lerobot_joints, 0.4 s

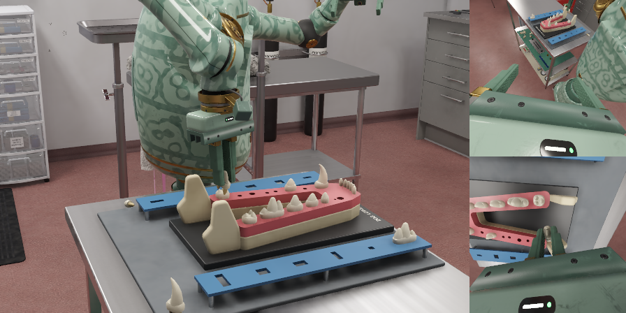R joints 49 146 -81 116 -72 59 -7, 121 -612 135, 6 -3 -100, -73 -68 -3, 14. L joints 78 38 -27 102 -99 118 -77, 433 133 341, -18 -82 -54, -96 26 -8, 110. Torso joints 288. Base. Camera 183 -1660 531, -4 95 -32, 100 4 1
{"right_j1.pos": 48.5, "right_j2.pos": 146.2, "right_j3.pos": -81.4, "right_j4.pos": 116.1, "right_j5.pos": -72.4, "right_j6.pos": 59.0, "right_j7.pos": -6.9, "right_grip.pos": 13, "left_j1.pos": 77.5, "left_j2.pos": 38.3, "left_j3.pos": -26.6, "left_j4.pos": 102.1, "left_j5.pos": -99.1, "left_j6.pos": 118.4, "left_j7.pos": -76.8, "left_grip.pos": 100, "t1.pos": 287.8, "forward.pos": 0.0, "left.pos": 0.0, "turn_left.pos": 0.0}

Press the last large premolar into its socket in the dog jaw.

{"right_j1.pos": 55.7, "right_j2.pos": 145.0, "right_j3.pos": -81.5, "right_j4.pos": 121.7, "right_j5.pos": -72.4, "right_j6.pos": 58.8, "right_j7.pos": -30.5, "right_grip.pos": 0, "left_j1.pos": 77.5, "left_j2.pos": 38.3, "left_j3.pos": -26.6, "left_j4.pos": 102.2, "left_j5.pos": -99.1, "left_j6.pos": 118.4, "left_j7.pos": -76.7, "left_grip.pos": 100, "t1.pos": 287.9, "forward.pos": 0.0, "left.pos": 0.0, "turn_left.pos": 0.0}
